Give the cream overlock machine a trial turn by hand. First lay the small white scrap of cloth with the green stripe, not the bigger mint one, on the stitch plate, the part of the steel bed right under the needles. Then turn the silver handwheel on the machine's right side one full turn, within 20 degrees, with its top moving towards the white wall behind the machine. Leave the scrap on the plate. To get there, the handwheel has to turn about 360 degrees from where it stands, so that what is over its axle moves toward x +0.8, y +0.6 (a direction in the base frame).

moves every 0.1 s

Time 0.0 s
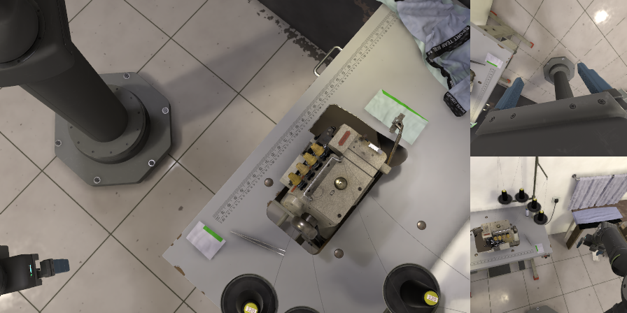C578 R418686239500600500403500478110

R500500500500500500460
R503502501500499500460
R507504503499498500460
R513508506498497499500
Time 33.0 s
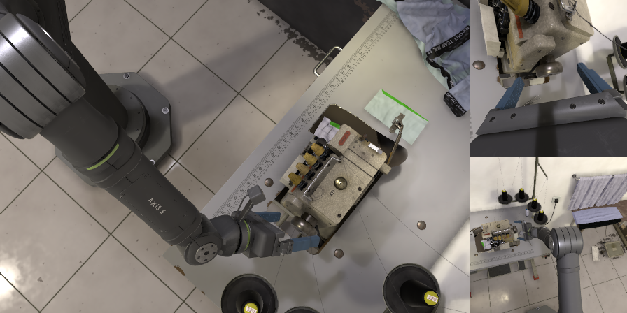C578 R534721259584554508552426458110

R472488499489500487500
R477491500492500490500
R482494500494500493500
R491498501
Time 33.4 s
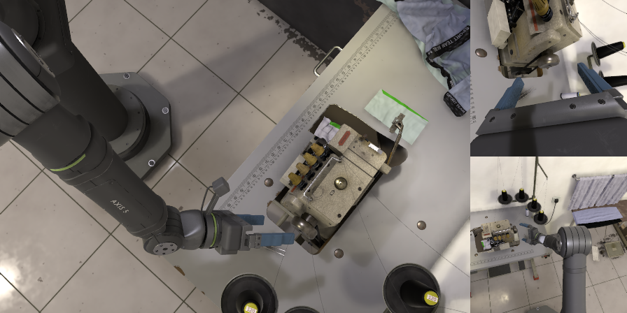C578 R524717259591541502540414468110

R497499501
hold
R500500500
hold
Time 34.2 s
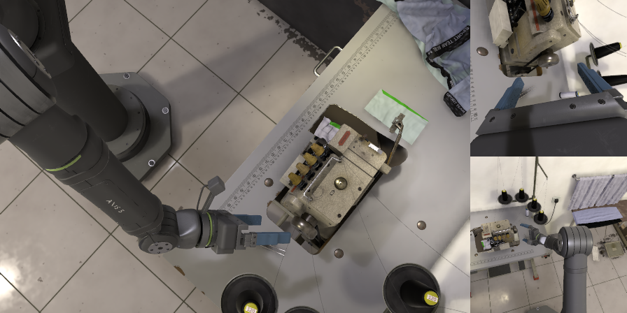C578 R523717259591541502539413469110

done
